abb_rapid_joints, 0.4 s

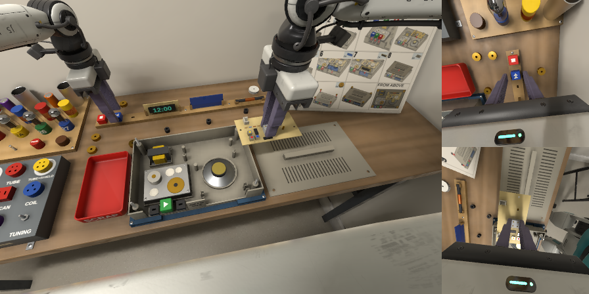R joints 110 44 -106 112 -77 83 -26, 416 -177 120, 0 0 -100, -100 -3 0, 21. L joints 98 22 -117 51 -68 77 -65, 617 241 44, 0 0 -100, 100 3 0, 44. Torso joints 327. Base. Head -10 55. Camera 141 -12 465, 56 -10 -82, -17 -99 0
T_ROB_R: MoveAbsJ [110.4,43.7,-105.8,112.2,-77.0,83.0,-25.8], vmax, fine, tool0;
T_ROB_R: g_MoveTo 20.9;
T_ROB_L: MoveAbsJ [98.2,22.4,-117.2,50.8,-68.4,76.8,-64.5], vmax, fine, tool0;
T_ROB_L: g_MoveTo 43.8;
Set_torso [326.8];
Set_base [0.0,0.0,0.0];
Set_head [-9.9,55.1];

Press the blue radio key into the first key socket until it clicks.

T_ROB_R: g_MoveTo 0.0;
T_ROB_L: MoveAbsJ [96.3,22.1,-117.3,50.0,-68.9,75.2,-64.8], vmax, fine, tool0;
